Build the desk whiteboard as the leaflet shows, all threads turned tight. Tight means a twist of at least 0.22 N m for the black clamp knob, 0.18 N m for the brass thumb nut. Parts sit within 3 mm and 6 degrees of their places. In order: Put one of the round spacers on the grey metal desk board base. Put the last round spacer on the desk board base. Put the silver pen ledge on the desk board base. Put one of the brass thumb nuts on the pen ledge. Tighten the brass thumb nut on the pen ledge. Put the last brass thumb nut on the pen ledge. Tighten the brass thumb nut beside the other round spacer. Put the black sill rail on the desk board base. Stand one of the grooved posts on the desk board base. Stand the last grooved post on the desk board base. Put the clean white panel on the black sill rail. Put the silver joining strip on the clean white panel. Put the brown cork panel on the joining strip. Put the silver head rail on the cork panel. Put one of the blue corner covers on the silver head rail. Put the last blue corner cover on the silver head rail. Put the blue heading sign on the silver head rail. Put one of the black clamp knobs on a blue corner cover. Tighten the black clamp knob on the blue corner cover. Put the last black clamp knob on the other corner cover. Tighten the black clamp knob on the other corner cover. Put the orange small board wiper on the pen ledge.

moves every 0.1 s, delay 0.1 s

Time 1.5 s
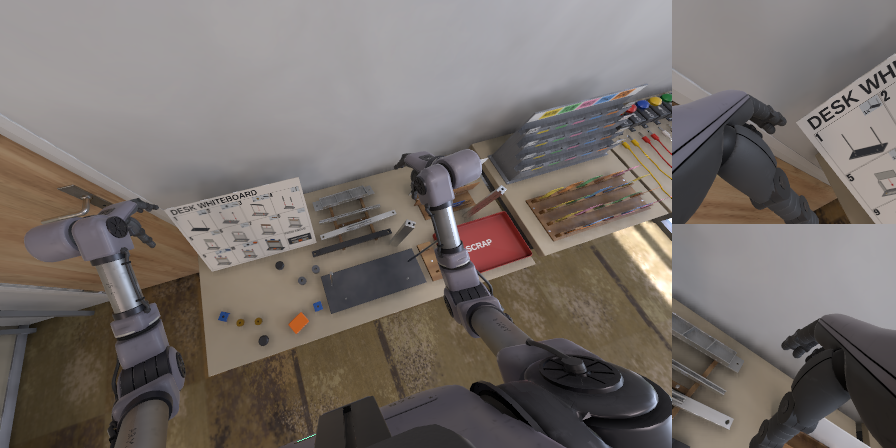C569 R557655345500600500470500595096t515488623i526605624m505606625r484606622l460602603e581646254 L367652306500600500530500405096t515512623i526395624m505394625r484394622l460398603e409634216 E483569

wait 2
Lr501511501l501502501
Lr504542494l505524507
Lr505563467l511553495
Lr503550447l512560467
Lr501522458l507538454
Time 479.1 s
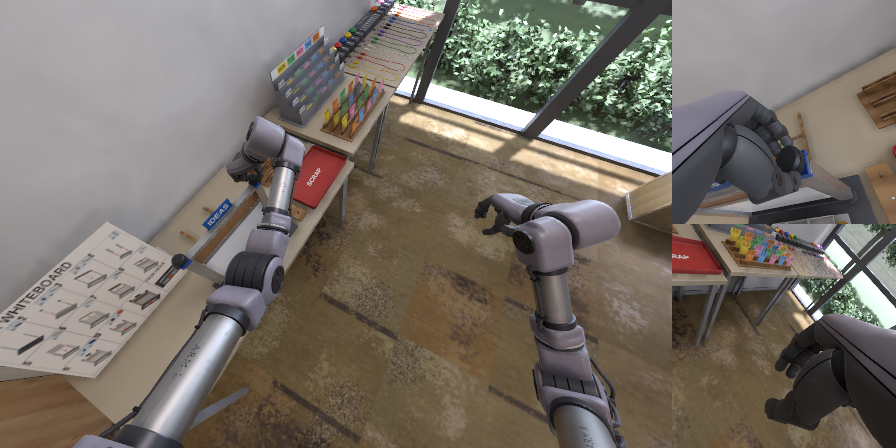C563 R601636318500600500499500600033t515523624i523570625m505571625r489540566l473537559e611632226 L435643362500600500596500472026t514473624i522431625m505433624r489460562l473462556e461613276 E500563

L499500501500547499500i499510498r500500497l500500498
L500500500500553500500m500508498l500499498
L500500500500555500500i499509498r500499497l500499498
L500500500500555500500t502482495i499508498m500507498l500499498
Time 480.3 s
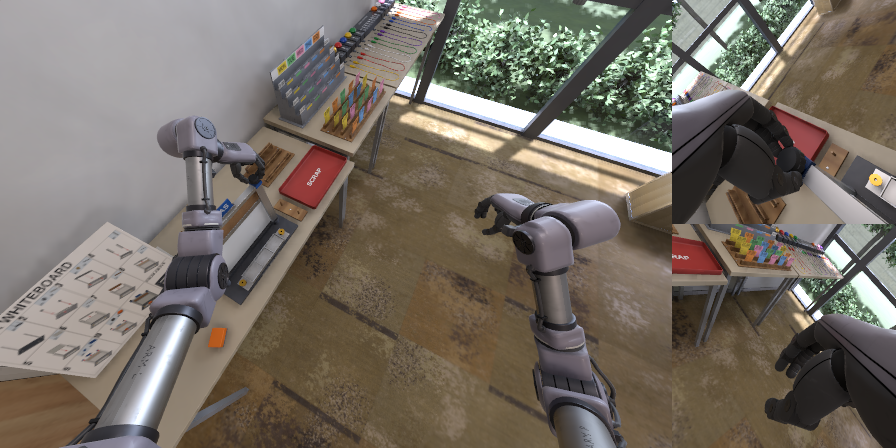C563 R600636318500600500499500600033t515523624i523570625m505571625r489540566l473537559e611632226 L434643362500600500411500454027t515474624i522431625m505434625r488457556l472460551e431610277 E500563

L500500499500496500500t499500500i500499500m500499500
L500500499499471500500t500501500m500499500
L501500500499455500500i500499500m500499500
L501501500500447500500t500501500i500499500m500499500r500501501
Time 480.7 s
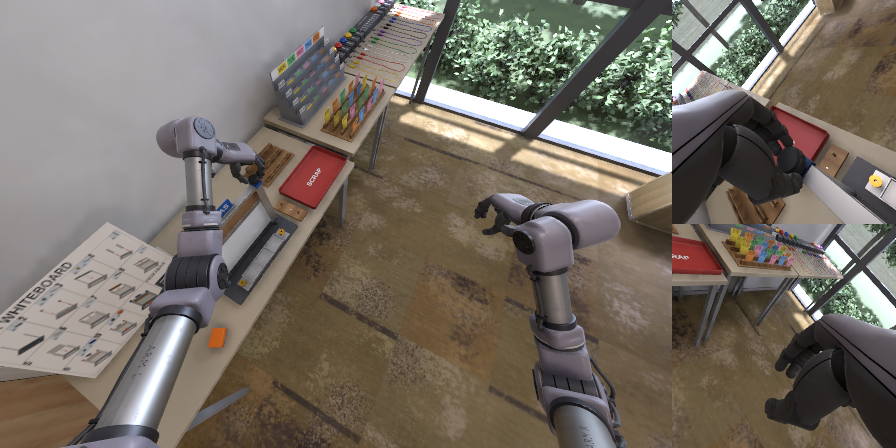C563 R600636318500600500499500600033t515523624i523570625m505571625r489540566l473537559e611632226 L434643362499600499425499434031t514476624i523430625m505431625r488457556l472460551e432614275 E500563

L501501500501446500500t500504500i500495500m500496500
L500500500501446500500i500496500m500495500r500502505l500501504
L500500500500447500500i500498500r500501505l501502505
L500500500500446501500r500501506l501502506
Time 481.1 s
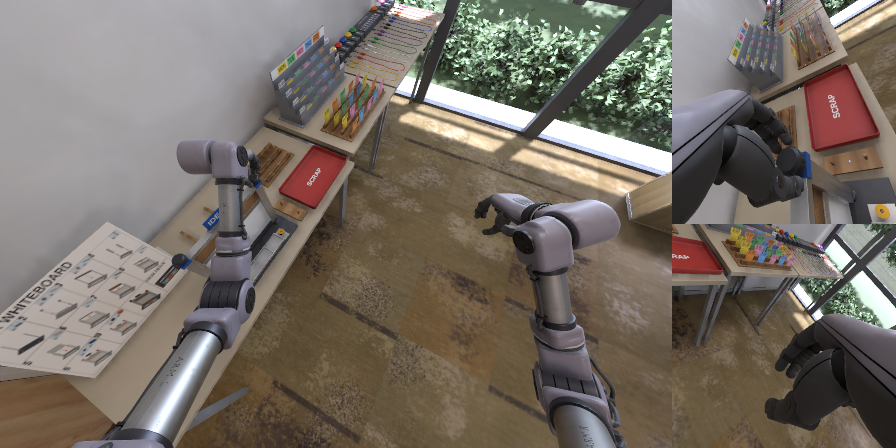C563 R601636318500600500499500600033t515523624i523570625m505571625r489540566l473537559e611632226 L434643362501600500497500400038t515480624i523426625m505427625r488459559l473461553e443627266 E500563

L501500501499446501500t500496500i500503500m500503500r500500506l500501505
L501500501499445501500t500494500i499505500m500504500
L501500501500445501500i499505500m500504500
L500500501500446501500t500499500i500505500m500504500r500500501
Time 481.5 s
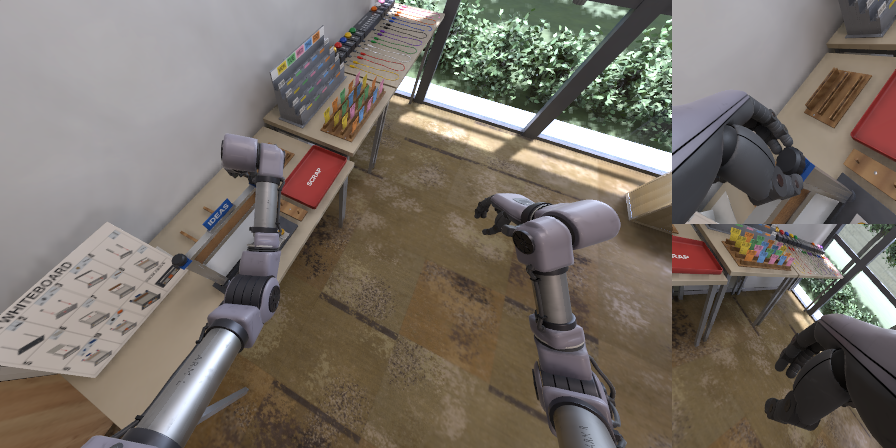C563 R601636318500600500499500600033t515523624i523570625m505571625r489540566l473537559e611632226 L434643362501600500571499429032t514476624i523430626m505430625r489460566l473462559e457625268 E500563

L500499500499455501500t501496499i500502499m500501500
L500499500499477501500t502488497i500505498m500503498r500500498l500500498
L500500500499501501500t503480495i500507498m500506498r500500497
L500500500500528500500t502482496l500500497
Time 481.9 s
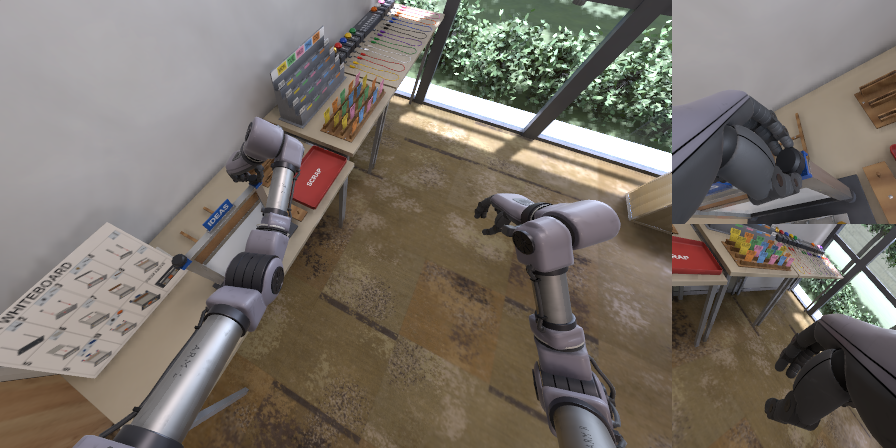C563 R601636318500600500499500600033t515523624i523570625m505571625r489540566l473537559e611632226 L435643362500600500596500472028t514475624i522432625m505432624r489460565l473462558e461613275 E500563

L499500500500546500500t501486497r500500497
L499500500500554500500r500500497l500500498
L499500500500554500500t501485496m500507498l500500498
L499500500501554500500t501483495i499508498r500500497l500500498
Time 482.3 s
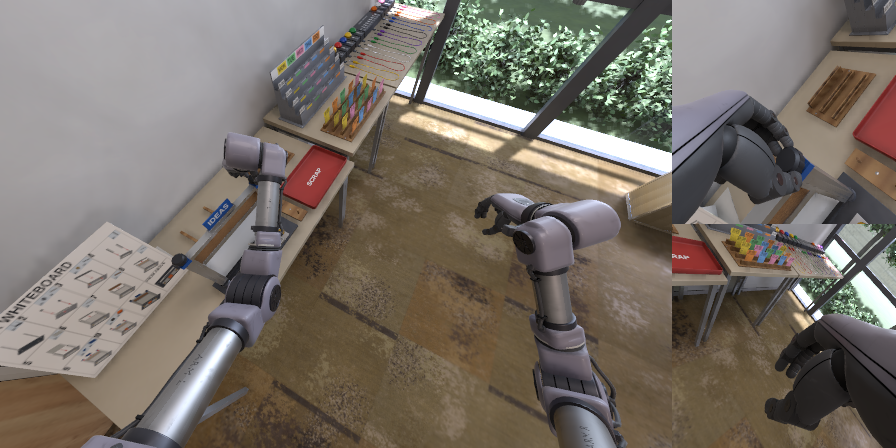C563 R601636318500600500499500600033t515523624i523570625m505571625r489540566l473537559e611632226 L435643362500600499558499418027t515474624i522432625m505432625r489460561l473462555e458624268 E500563

L499500500501555500500l500499498
L500500500500555500500r500499497l500499498
L500500500500554500500l500499498
L499500501500555499500t501484496r500499498l500499498
